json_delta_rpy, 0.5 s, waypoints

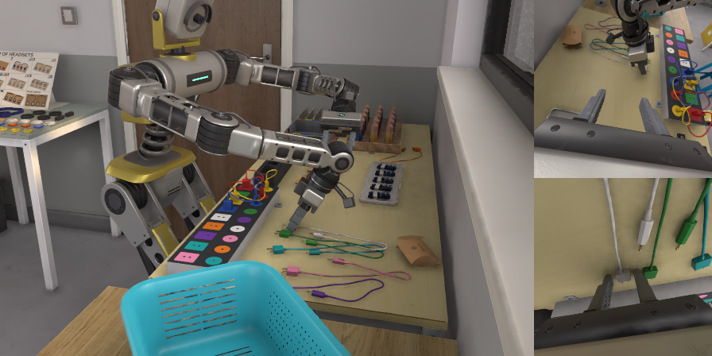R 467 -117 767, -48 -14 -87, 28 -96 0, 37. L 493 93 899, 17 -72 -67, -97 -23 0, 60. Base. Camera 981 -1195 1320, -45 82 -34, 88 48 0

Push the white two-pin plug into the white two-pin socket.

{"right": {"position": {"x": -0.2, "y": -0.2, "z": -1.2}, "rotation": {"roll": 0.1, "pitch": -0.1, "yaw": 0.0}, "grip": 0.00}, "left": {"position": {"x": 0.0, "y": 0.0, "z": -0.1}}, "base": {"forward": -0.1, "left": 0.0, "turn_left": 0.0}}
